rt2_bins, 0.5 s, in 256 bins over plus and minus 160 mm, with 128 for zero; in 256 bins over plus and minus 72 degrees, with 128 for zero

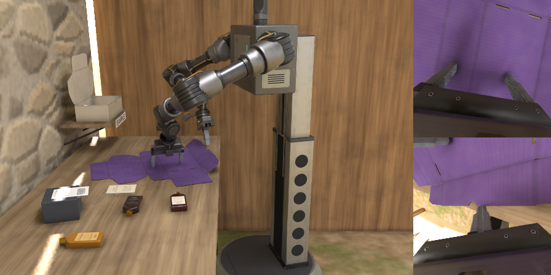R 271 -81 61, -4 41 -91, 7 -91 -42, 0. L 474 9 18, 3 -43 -90, -100 -6 0, 110. Base. Camera 654 1681 617, -20 -94 -28, -98 22 -2

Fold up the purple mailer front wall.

0 168 131 135 128 128 128 254 128 128 128 128 128 128 0 128 128 128
